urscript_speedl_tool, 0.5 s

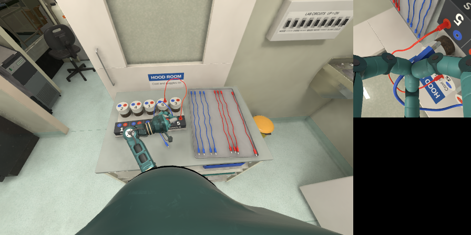R -20 593 426, 55 45 70, -79 55 27, 1, tips 0 -9 137, 8 4 132, -7 4 138. Base. Head -8 54. Camera 1650, 0 81 58, 100 0 0

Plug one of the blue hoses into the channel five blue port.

speedl(in_tool([-0.003, 0.097, 0.180, -0.26, -0.11, 0.20]), a=5)
rq_move(255)
set_thumb([0.000, 0.000, 0.000])
set_index([0.000, 0.000, 0.000])
set_middle([0.000, 0.000, 0.000])
set_base([0.000, 0.000, 0.000])
set_head([0.00, 0.00])
